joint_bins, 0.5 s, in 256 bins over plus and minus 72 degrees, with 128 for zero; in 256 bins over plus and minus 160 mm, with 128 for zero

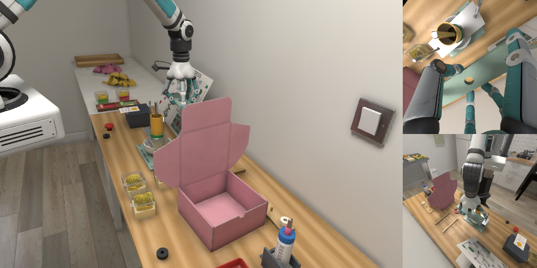R joints -8 42 90 0 47 26, 650 86 227, 0 -1 -100, 95 -30 0, 50, tips 0 -33 146, 98 -33 140, 18 27 146, -18 27 146, -99 -33 140. Torso joints 822. Base. Camera 1 -688 606, 62 63 -46, 72 -69 3

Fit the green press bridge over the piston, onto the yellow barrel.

119 107 155 128 122 137 56 128 128 128 127 128 129 129 128 127 128 127 127 128 128 128 128 128 128 128
